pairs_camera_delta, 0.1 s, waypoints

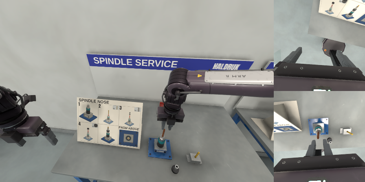R 148 182 545, 0 80 60, 100 6 -7, 22. L -372 192 407, 0 80 60, 100 -2 3, 110. Base. Camera 713, 0 -80 -61

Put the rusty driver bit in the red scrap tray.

R: position x=-3 y=+32 z=+33 rotation rx=+0.3 ry=+1.5 rz=+1.0 | L: position x=+0 y=+0 z=+0 | base forward=+0 left=+0 turn_left=+0.0
